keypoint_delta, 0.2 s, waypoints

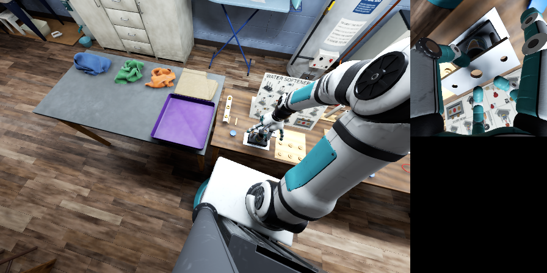R 338 716 347, 0 100 0, 26 0 97, 50, tips 0 -33 135, 89 -29 145, 19 27 135, -20 26 135, -90 -29 145. Base. Camera 1674, 0 92 40, 100 0 0

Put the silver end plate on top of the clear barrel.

R501500500502500515494500485t500504498i500500500m499497499r501497498l500500500 B500500500
